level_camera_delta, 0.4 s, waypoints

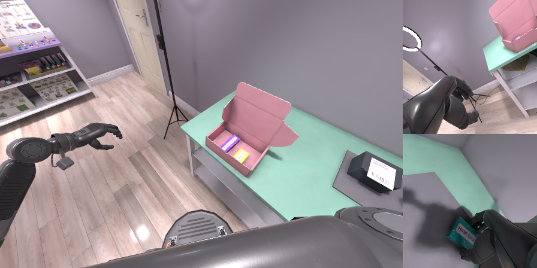R 797 566 23, -12 98 -16, 80 0 -59, 52, tips 15 16 124, 21 83 125, 4 83 125, -13 82 122, -28 83 109. L -358 459 322, 18 94 29, -50 34 -79, 34, tips 15 -22 124, 21 -71 125, 4 -72 125, -12 -72 121, -28 -74 110. Base. Head -10 50. Camera 1390, 0 79 62, 100 0 0

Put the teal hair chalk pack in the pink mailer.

R500483500500500500484t500509499i500492499m500493500r500497499l500493500 L500500500500500500500t500500500i500500500m500500500r500500500l500500500 B500500500
